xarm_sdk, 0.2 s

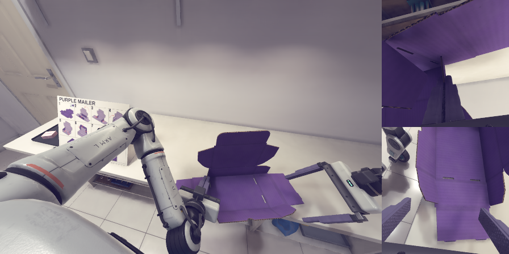R 507 -215 67, -6 52 -85, 92 36 15, 128. L 430 106 51, 86 8 -50, -10 100 0, 2. Base. Head 26 38. Camera 147 38 550, 71 35 -62, 44 -90 0
right.set_servo_cartesian([506.9, -214.9, 66.5, 169.7, -30.2, 116.6])
right.set_gripper_position(850)
left.set_servo_cartesian([430.0, 105.9, 51.1, -179.8, 60.2, -174.3])
left.set_gripper_position(11)
base.move(0.0, 0.0, 0.0)
head.move(26.0, 38.1)

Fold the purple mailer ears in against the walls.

right.set_servo_cartesian([512.8, -233.4, 89.9, 158.9, -19.0, 122.2])
right.set_gripper_position(584)
left.set_servo_cartesian([430.5, 106.6, 50.0, -180.0, 60.2, -174.4])
left.set_gripper_position(0)
base.move(-0.1, 0.0, 0.0)
